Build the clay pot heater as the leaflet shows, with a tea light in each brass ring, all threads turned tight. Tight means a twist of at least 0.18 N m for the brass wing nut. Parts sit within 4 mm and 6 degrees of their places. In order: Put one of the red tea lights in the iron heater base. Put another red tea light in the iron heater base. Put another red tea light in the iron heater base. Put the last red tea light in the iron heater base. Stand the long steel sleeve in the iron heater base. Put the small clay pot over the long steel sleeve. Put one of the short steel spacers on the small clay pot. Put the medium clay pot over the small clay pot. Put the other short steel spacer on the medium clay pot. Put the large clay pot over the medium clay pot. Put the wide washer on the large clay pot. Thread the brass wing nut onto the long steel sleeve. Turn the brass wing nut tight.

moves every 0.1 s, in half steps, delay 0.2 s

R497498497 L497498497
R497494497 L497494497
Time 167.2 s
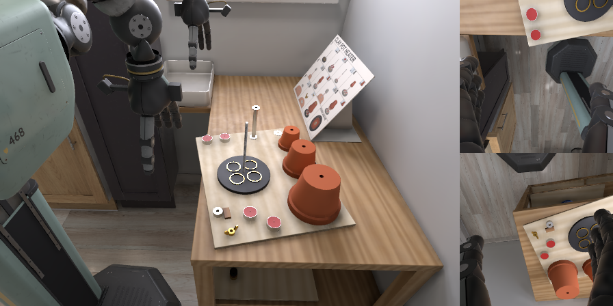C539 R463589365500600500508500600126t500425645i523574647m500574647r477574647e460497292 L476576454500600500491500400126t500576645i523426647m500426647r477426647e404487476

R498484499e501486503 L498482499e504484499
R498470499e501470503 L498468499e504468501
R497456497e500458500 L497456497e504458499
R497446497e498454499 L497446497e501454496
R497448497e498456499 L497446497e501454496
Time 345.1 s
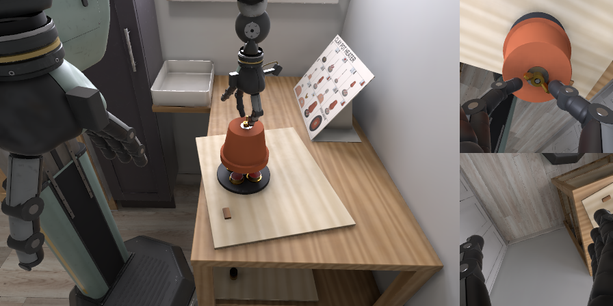C539 R459559303500600500530500595126t500425645i523574647m500574647r477574647e399477260 L511601411500600500544500410038t500528644i523398629m500472646r477399631e503494476

L498410500
L498406502500500500500e475450512
L498412502e475452510
L498424502e479462506
L498444502e482470500
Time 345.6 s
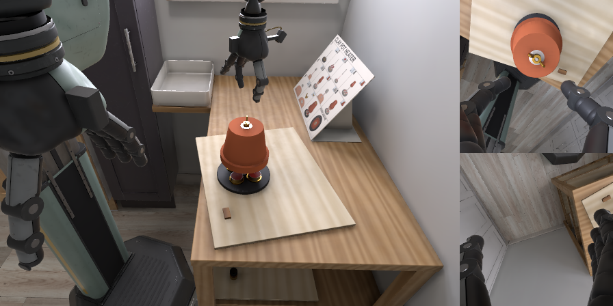C539 R459559303500600500530500595126t500425645i523574647m500574647r477574647e399477260 L511578411501600500545499410061t500540645i523398629m500461646r477399631e497483480

L500462500e486474497
L498482500e492484495
L498492502
hold
hold
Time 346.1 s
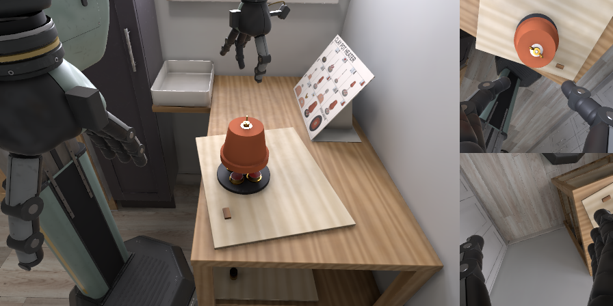C539 R459559302500600500530500595126t500425645i523574647m500574647r477574647e399477260 L511569411500600500544500410061t500540645i523398629m500461646r477399630e493477481

hold
hold
hold
hold
hold
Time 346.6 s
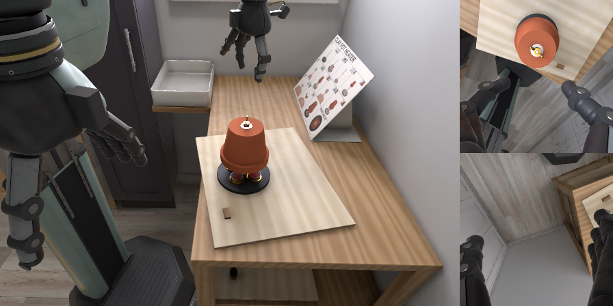C539 R459559303500600500530500595126t500425645i523574647m500574647r477574647e399477260 L511569411500600500544500410061t500540645i523398629m500461646r477399630e493477481

hold
hold
hold
hold
hold
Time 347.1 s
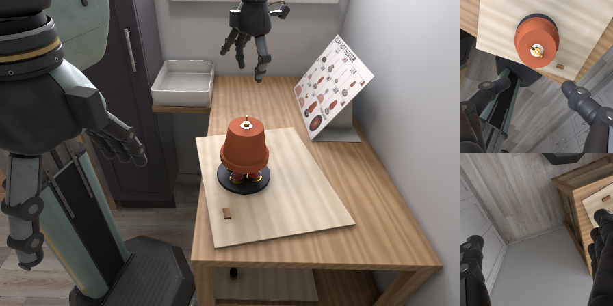C539 R459559302500600500530500595126t500425645i523574647m500574647r477574647e399477260 L511569411500600500544500410061t500540645i523398629m500461646r477399631e493477481

done
